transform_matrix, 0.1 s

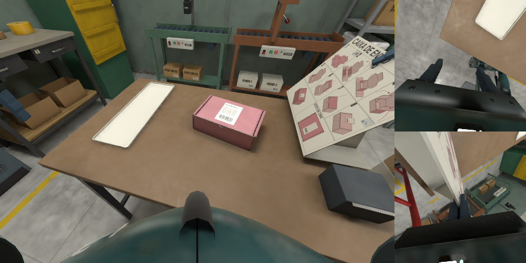R 568 -541 275, 53 31 -79, 23 84 49, 3. L 380 449 228, 0 0 -100, -1 -100 0, 80. Base. Head 0 46. Camera 110 0 450, 70 0 -72, 0 -100 0
right matrix: -0.814 0.233 0.532 0.568 0.446 0.838 0.314 -0.541 -0.373 0.493 -0.786 0.275; gripper: 0.003
left matrix: 1.000 -0.009 -0.002 0.380 -0.009 -1.000 -0.003 0.449 -0.002 0.003 -1.000 0.228; gripper: 0.080
base: 0.000 0.000 0.000
head: 0.000 0.799

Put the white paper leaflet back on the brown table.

right matrix: -0.811 0.229 0.539 0.574 0.449 0.834 0.321 -0.514 -0.376 0.502 -0.779 0.314; gripper: 0.000
left matrix: 1.000 -0.009 -0.002 0.379 -0.009 -1.000 -0.003 0.450 -0.002 0.003 -1.000 0.227
